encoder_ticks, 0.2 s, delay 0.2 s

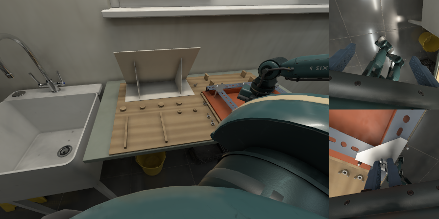R joints 54 127 -79 116 -79 64 70, 176 -562 93, 0 -1 -100, -99 -15 0, 14. L joints 170 85 -134 125 -64 115 -98, 278 366 289, 1 0 -100, 62 -78 1, 110. Torso joints 419. Base. Head -39 43. Camera 94 -52 482, 57 -46 -68, -63 -78 0
2659,3493,1149,3370,1152,2780,2844,14,3983,3019,520,3472,1320,3358,931,110,419,0,0,2048,1605,2537

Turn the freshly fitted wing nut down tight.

2622,3499,1164,3368,1174,2757,3181,36,3984,3018,521,3470,1322,3359,930,110,417,0,0,2048,1604,2537
